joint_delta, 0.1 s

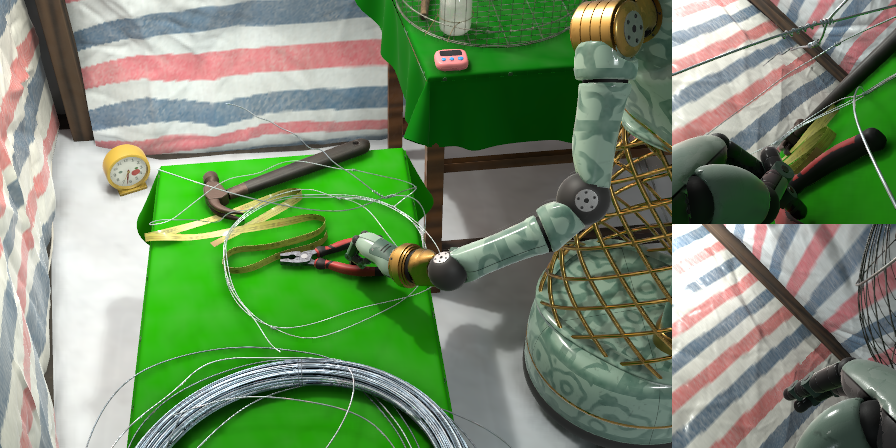R joints 123 26 28 127 -42 69 64, 425 2 348, 21 97 9, 98 -21 4, 81, tips 13 -10 103, 18 89 104, 3 90 105. L joints -24 29 -140 66 -61 -43 -97, 297 464 13, 51 3 -86, -86 -5 -52, 0, tips 31 -69 73, 17 -46 105, 4 -34 54. Torso joints 430. Camera -425 1288 1110, 50 -54 -68, -76 -65 -4

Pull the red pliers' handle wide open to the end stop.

L511487537494452501532500t500500500i501502500m500500500
